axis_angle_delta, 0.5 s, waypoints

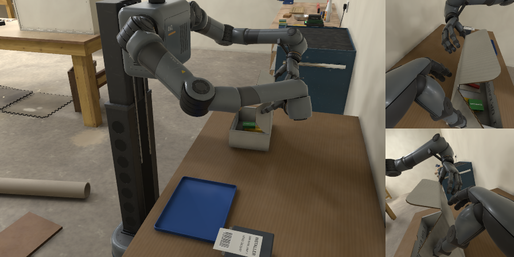R 488 68 202, -73 40 -55, 38 91 15, 88, tips 17 -6 124, 28 99 125, 6 99 124, -17 99 121. L 468 288 200, -54 -30 -79, -58 81 9, 88, tips 17 5 124, 28 -99 125, 6 -99 125, -17 -99 121. Base. Camera 660 -1161 741, -34 82 -47, 93 37 -2

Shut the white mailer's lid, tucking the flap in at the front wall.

right position: -1.5 0.9 -0.2; rotation: 0.02 0.07 -1.00 2.3; gripper: 8.8; thumb: 0.0 0.0 0.0; index: 0.0 0.0 0.0; middle: 0.0 0.0 0.0; ring: 0.0 0.0 0.0
left position: -1.5 -1.2 -0.1; rotation: -0.08 -0.29 0.95 3.0; gripper: 8.8; thumb: 0.0 0.0 -0.1; index: 0.0 0.0 0.0; middle: 0.0 0.0 0.0; ring: 0.0 0.0 0.0
base: 0.0 0.0 0.0
